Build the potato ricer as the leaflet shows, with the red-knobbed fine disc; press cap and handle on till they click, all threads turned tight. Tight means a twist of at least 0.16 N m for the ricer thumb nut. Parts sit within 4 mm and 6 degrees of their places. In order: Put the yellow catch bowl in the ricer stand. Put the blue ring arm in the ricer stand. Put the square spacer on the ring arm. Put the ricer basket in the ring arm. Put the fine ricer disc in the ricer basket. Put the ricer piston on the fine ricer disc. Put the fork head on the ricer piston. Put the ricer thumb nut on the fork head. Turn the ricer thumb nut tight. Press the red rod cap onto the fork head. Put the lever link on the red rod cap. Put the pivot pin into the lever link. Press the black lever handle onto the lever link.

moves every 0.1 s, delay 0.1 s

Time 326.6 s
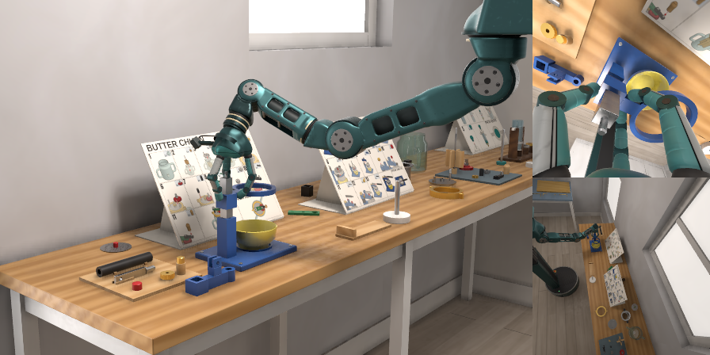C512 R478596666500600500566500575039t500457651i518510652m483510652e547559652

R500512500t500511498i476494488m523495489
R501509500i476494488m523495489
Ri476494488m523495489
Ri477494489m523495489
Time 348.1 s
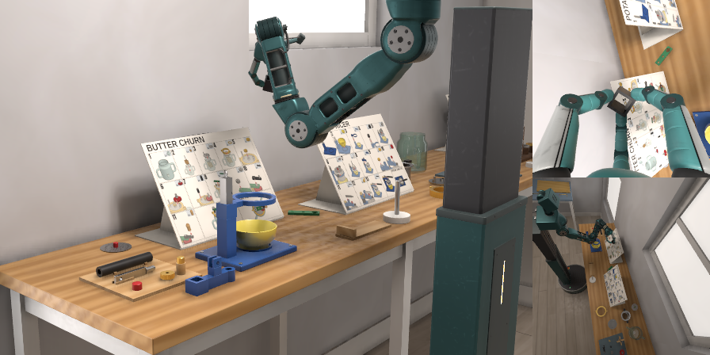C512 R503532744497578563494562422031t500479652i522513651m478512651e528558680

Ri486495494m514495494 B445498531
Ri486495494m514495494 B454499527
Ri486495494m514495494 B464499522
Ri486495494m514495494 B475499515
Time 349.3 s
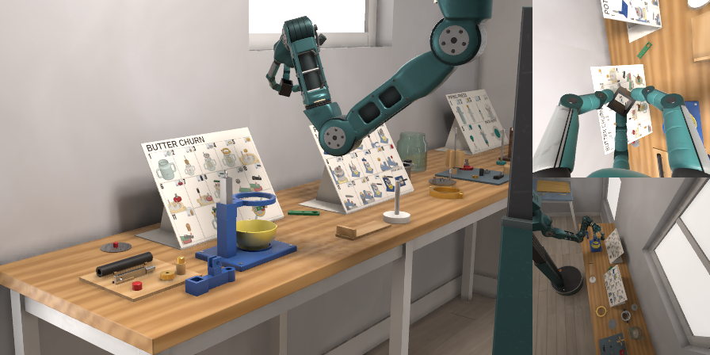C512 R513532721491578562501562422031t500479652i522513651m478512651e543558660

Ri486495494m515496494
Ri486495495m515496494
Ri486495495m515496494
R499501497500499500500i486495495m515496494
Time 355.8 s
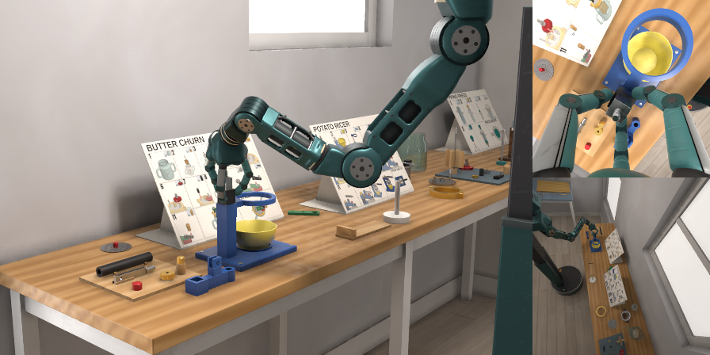C512 R474592661495594533575525439035t500476652i524514652m477513652e550570632

Rt500492500i506503500m493504500
Rm495503500
Ri503502500m498501500
Ri500500501
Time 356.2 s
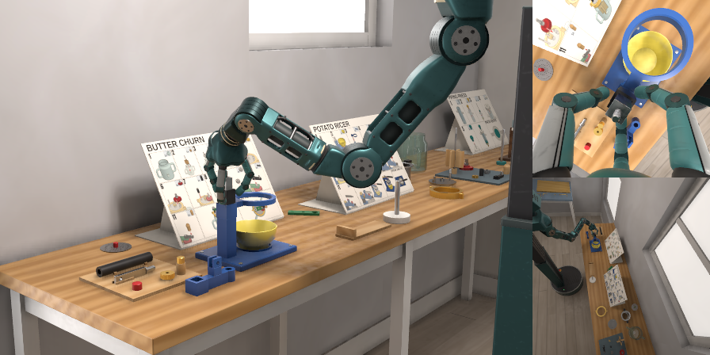C512 R474593661495594533575525439048t500469652i529517652m471516652e550570632

Rt500499500i499499500
hold
Rm500500501
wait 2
R501492497
R501479493
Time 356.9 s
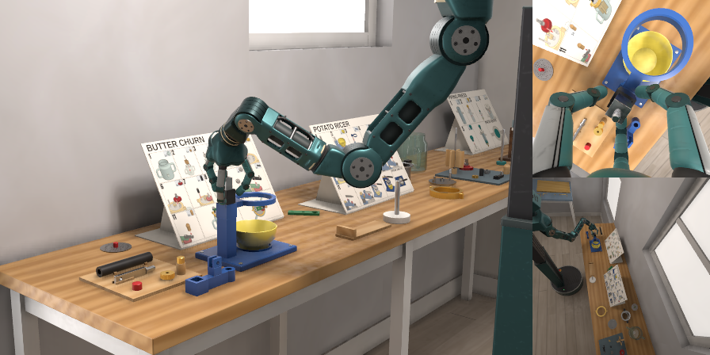C512 R474592661495594533575525439048t500467652i528516652m472516653e550570632

R501467489499501501500
R501460488t500499500i501501500m499501499
R498461494495506500500t500493500i506503500m494503499
R492467504488514500500t500488500i511506500m489506500
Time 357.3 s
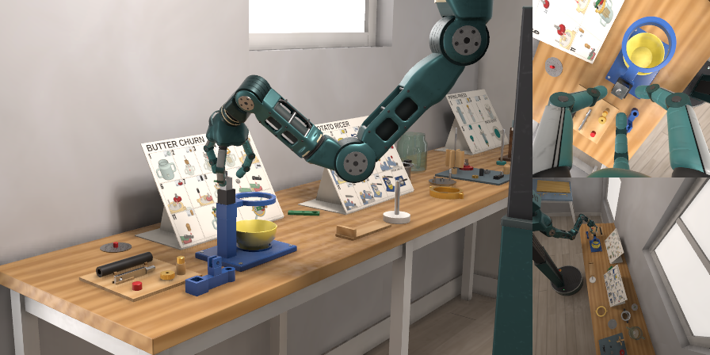C512 R474576657495595530573524436052t500466652i530517652m471517652e544565630

R488475514483520500500t500484500i514508500m486508500
R486481519481521500500t500483500i516509500m484509500
R488485517483518501500t500482500i516509500m484509500
R492488512488514501500t500482500i516509500m484509500
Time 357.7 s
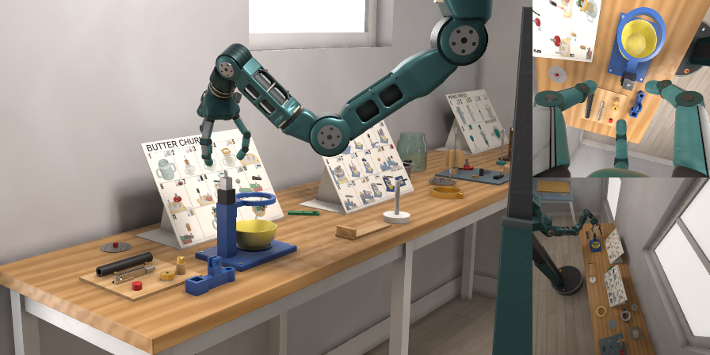C512 R469568663500600506551505414092t500445652i547527653m453527652e532550639

R496493506493508500500t500485500i516509500m484509500
R499497502497503500500t500486500i513508500m487508500
hold
hold
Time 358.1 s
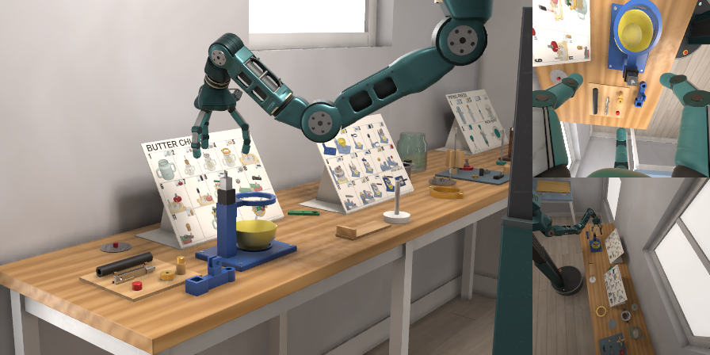C512 R468566664500600500545500411130t500426653i564537653m436537653e529547642

hold
R500500500
hold
B500500497
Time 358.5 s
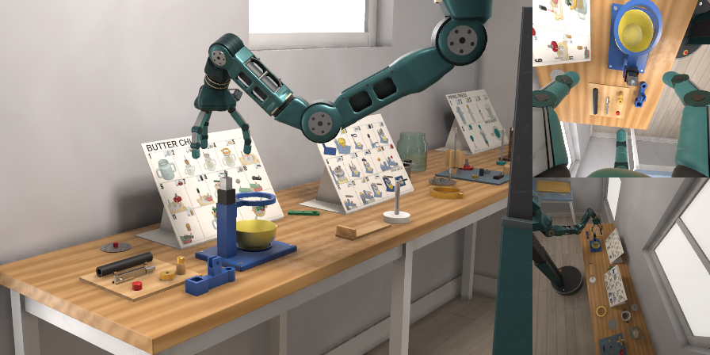C512 R468566664500600500545500411133t500425652i565537653m435537653e530547642

B500500492
B500500486
B500500481
R500500501 B500500476
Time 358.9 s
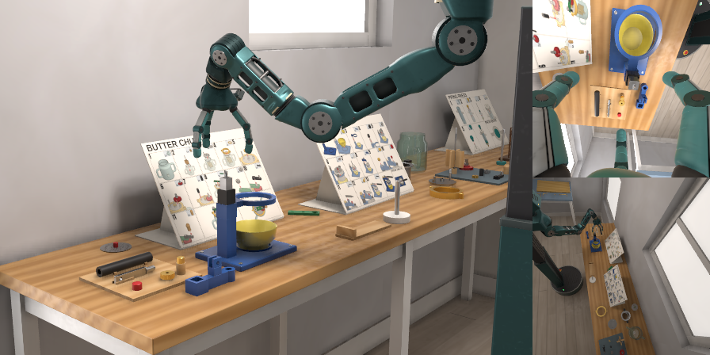C512 R470566669500600500542500409133t500425652i565537653m435537653e530547645

R500500501 B500500471
B500500466
R501500501 B500500461
B500500456
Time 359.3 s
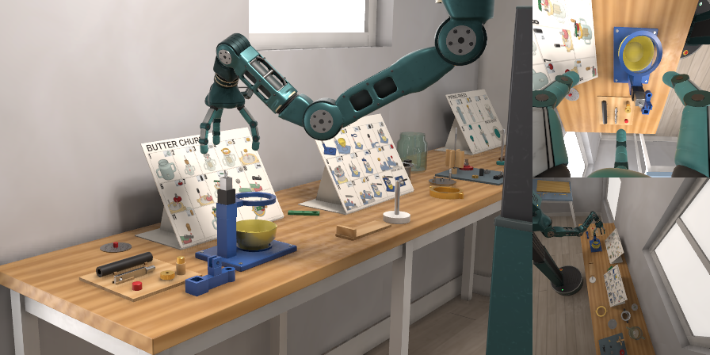C512 R475566683500600500533500406133t500425652i565537653m435537653e533547653

R501500501500501500500 B500500452
B500500448
B500500443
B500500439
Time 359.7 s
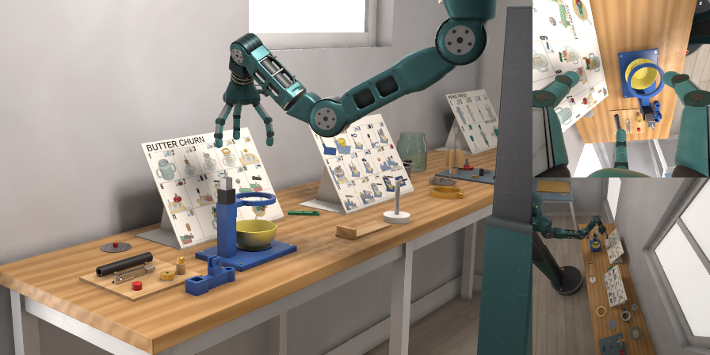C512 R486566704500600500518500402133t500425652i565537653m435537653e539547666

B500500435
B500500432
R501500501 B500500428
B500500426
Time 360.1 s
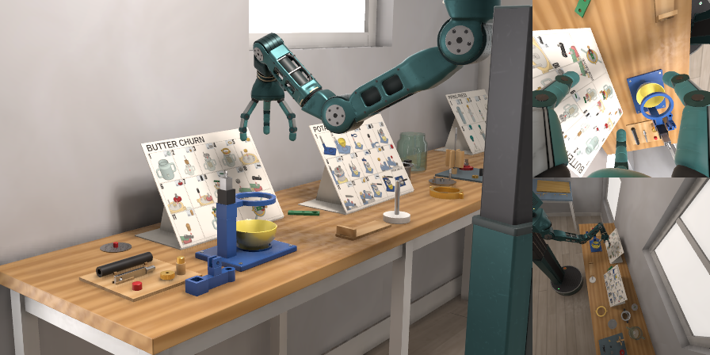C512 R505566729500600500498500400133t500425652i565537653m435537653e549547681

B500500423
B501500420
B501500418
B500500416
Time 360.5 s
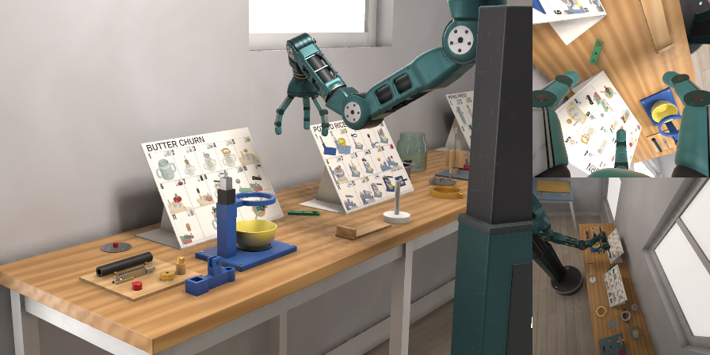C512 R533566752500600500475500403133t500425652i565537653m435537653e565547695

B500500414
B500500412
B500500411
B500500410
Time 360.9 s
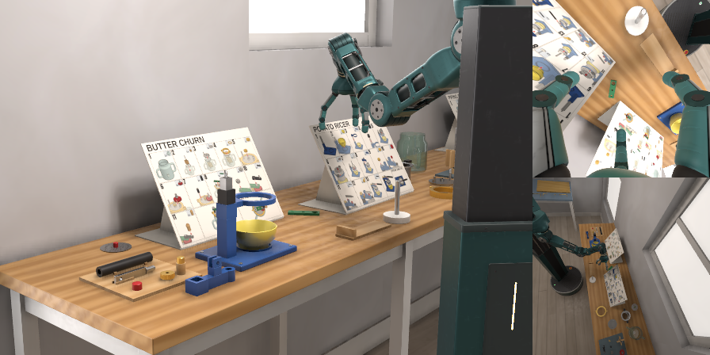C512 R569566770500600500451500413133t500425652i565537653m435537653e585547706

B500500410
B500500410
B500500410
B500500411
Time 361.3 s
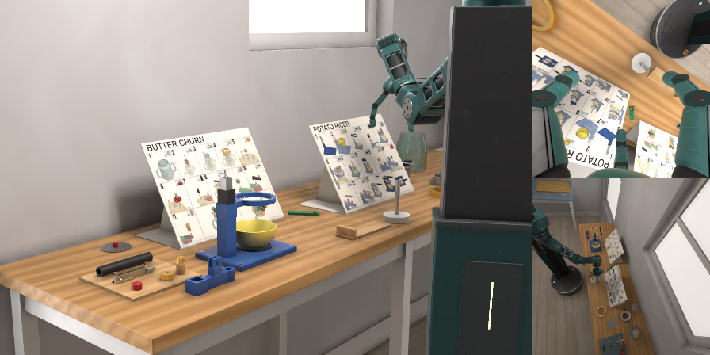C512 R609566778500600500430500428133t500425652i565537653m435537653e608547712

B500500412
B500500413
B500500414
B500500416
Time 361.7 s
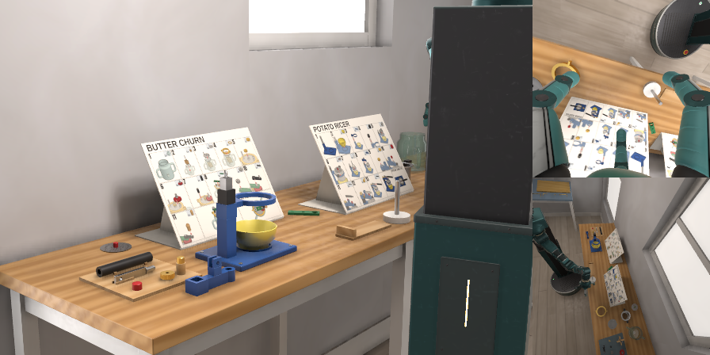C512 R649566775500600500414500448133t500425652i565537653m435537653e632547712

B500500418
B500500421
B500500423
B501500426
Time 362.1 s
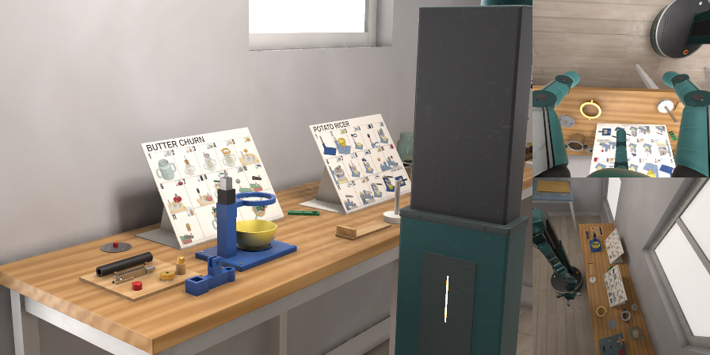C512 R684566763500600500405500470133t500425652i565537653m435537653e652547706

B501500429
B500500433
B500500437
R499499500 B500500441
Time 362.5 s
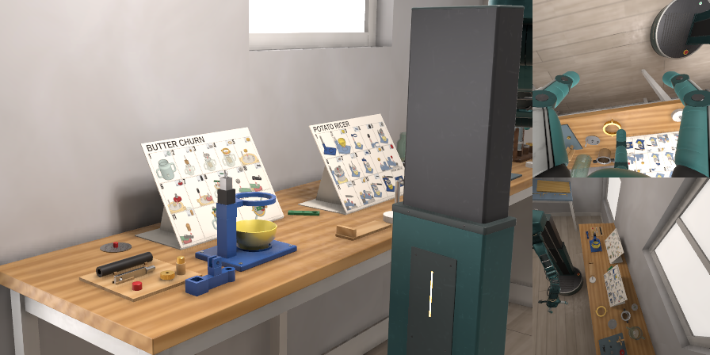C512 R711566748500600500401500489133t500425652i565537653m435537653e669547698

B500500445
B500500449
B500500453
B500500458
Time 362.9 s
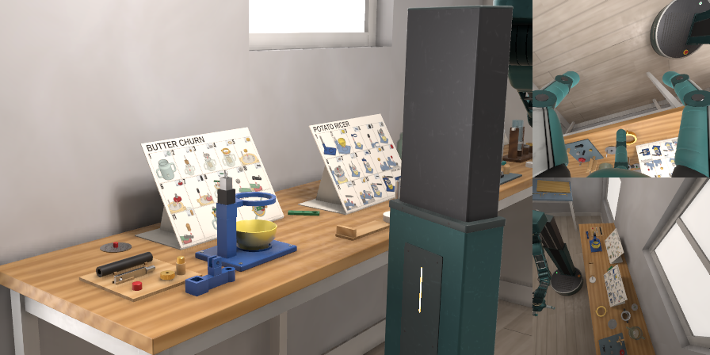C512 R729566732500600500400500505133t500425652i565537653m435537653e680547690

B500500463
R499500500 B500500468
R499500501 B500500473
B500500478
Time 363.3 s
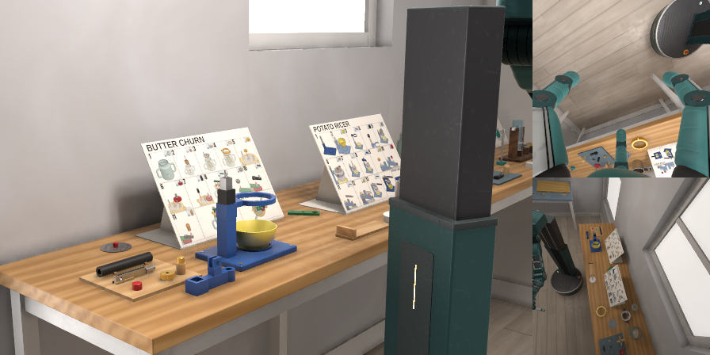C512 R739566721500600500401500514133t500425652i565537653m435537653e686547683

B500500483
R499500501 B500500488
B500500494
B501500500
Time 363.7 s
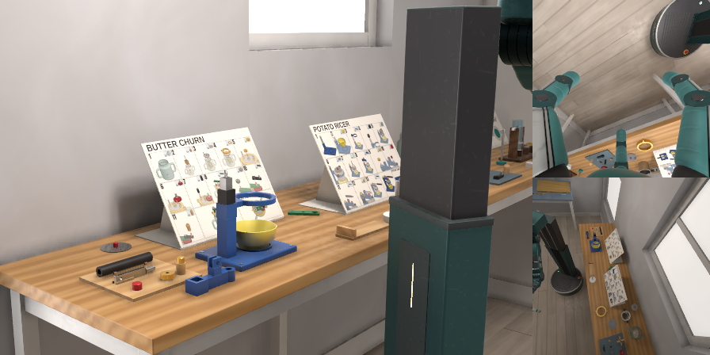C512 R743566717500600500402500518133t500425652i565537653m435537653e688547681

B506500507
B513501515
B520501523
R503502502500499500500 B526501529
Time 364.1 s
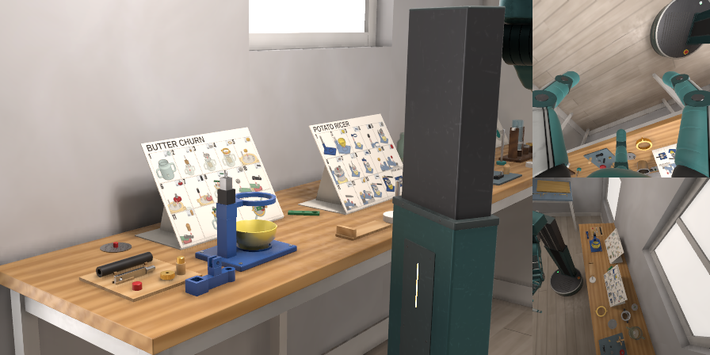C512 R742566723500600500401500514133t500425652i565537653m435537653e690547685

B533501535
B539502542
R500500501 B545502550
B550503555
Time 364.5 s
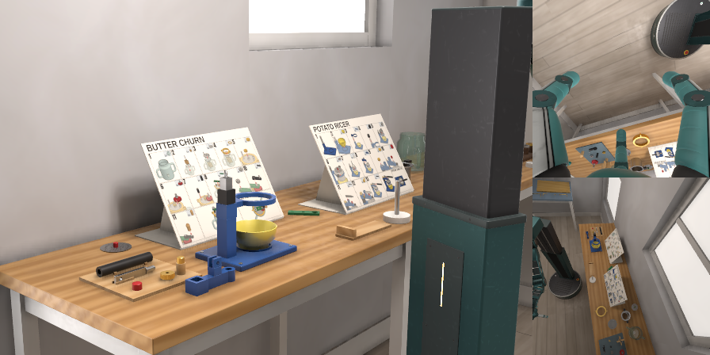C512 R744566744500600501400500501133t500425652i565537653m435537653e696547700

R500501502 B555503561
B559504566
B563504570
B567505574
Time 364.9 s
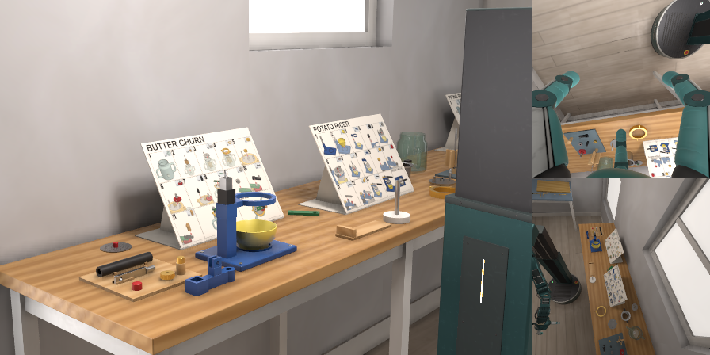C512 R740566776500600501402500482133t500425652i565537653m435537653e702547724

R499500501 B570505577
B572506580
B574506581
B575506583
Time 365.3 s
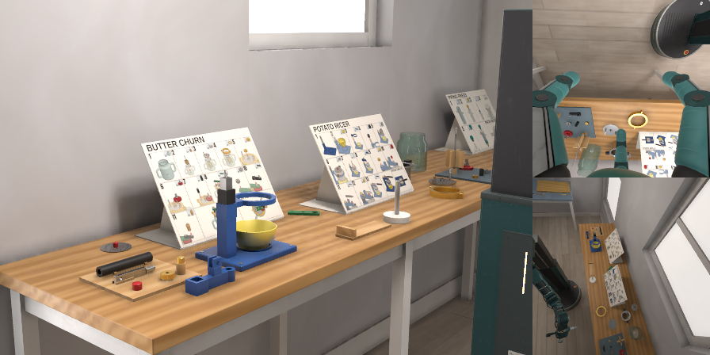C512 R728566814500600501409500459133t500425652i565537653m435537653e702547754

B575506583
B575506584
B575506582
B573506580
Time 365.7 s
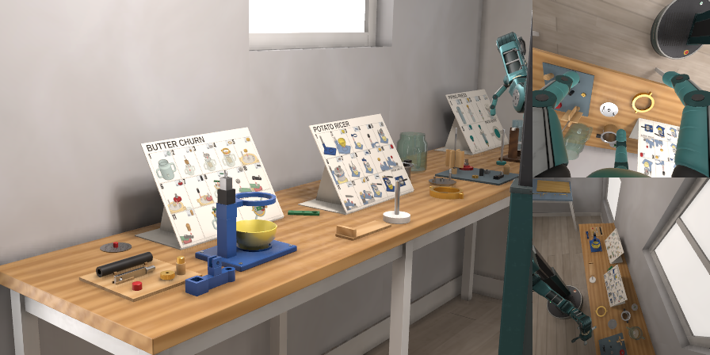C512 R706566849500600500421500438133t500425652i565537653m435537653e696547785

B571506579
B568506575
B565505571
B560505565
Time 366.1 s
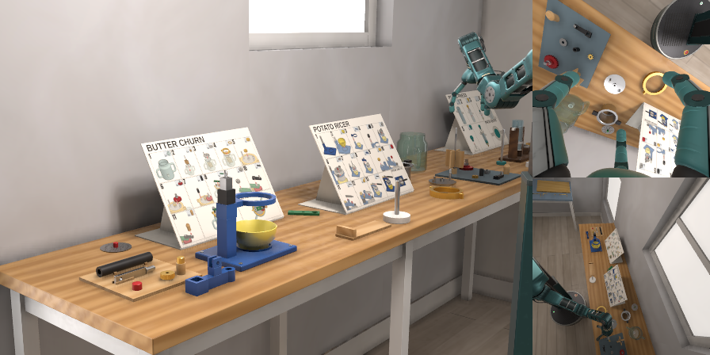C512 R677566876500600500438500422133t500425652i565537653m435537653e683547811

B556504561
B551504555
R500499499 B546503548
B540503541
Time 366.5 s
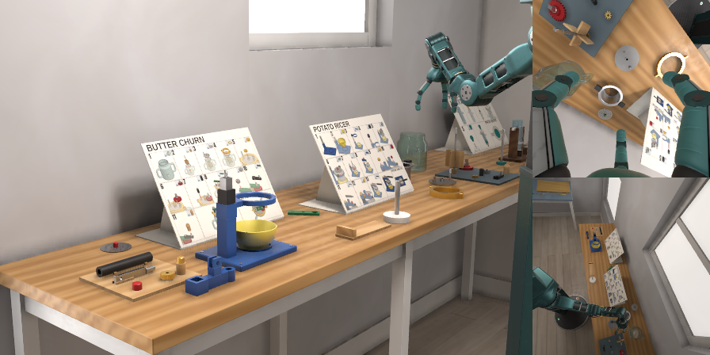C512 R652566892500600500453500412133t500425652i565537653m435537653e668547828

B535502534
B528502526
R501499498 B522501518
R502499498 B515501511
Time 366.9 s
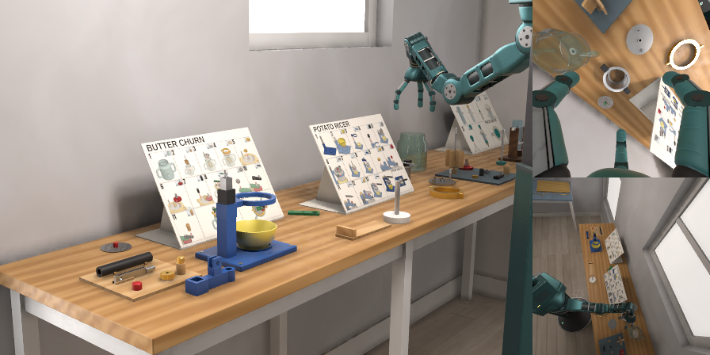C512 R636566899500600500461500408133t500425652i565537653m435537653e659547837

R503499499 B508501505
R502499499
hold
hold
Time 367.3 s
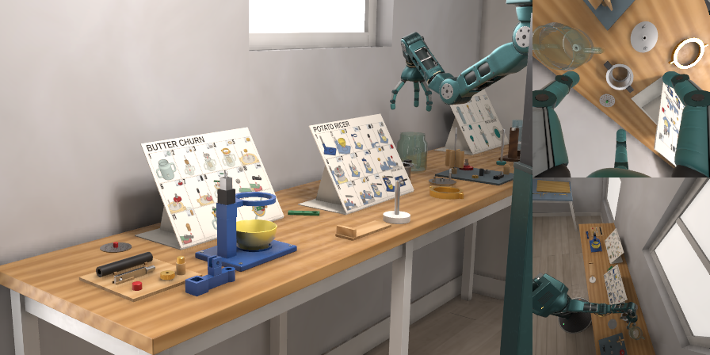C512 R636566901500600500462500408133t500425652i565537653m435537653e659547839

hold
hold
hold
hold
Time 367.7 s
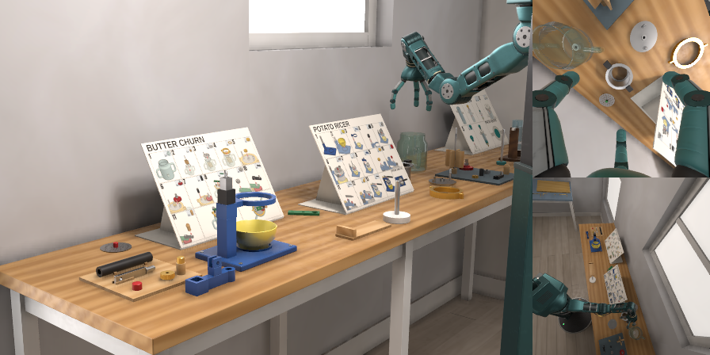C512 R636566900500600500462500407133t500425652i565537653m435537653e659547839

hold
R497513499
R493528500
R490542501500499500500
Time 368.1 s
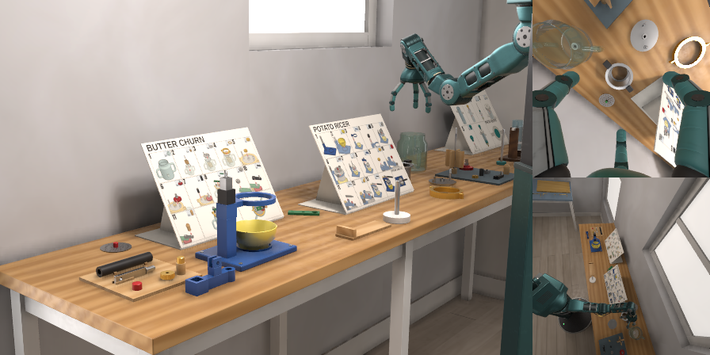C512 R634572900500600500462500407133t500425652i565537653m435537653e659549837

R488549501
R487553500500499500500
R487553500500499500500
R488551501
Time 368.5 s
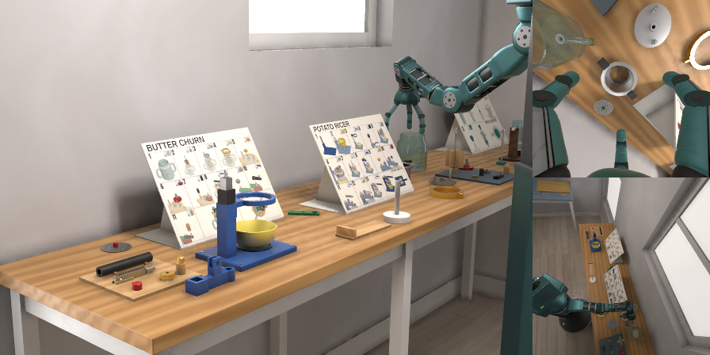C512 R629593900500600500464500407133t500425652i565537653m435537653e660555833

R489549501501499500500
R491539501
R494528500500499501500
R496514500
